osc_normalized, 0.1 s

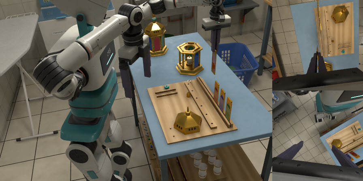R 320 -220 402, 0 0 -100, 32 95 0, 128. L 607 308 262, 0 -1 -100, -93 -37 0, 6. Base. Camera 534 -1049 982, -21 79 -58, 98 19 -10

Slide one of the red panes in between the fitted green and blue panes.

[0.000, 0.000, 0.000, 0.000, 0.000, 0.000, -1.00, 0.004, 0.145, 0.044, 0.003, 0.003, 0.005, 1.00, 0.000, 0.000, 0.000]
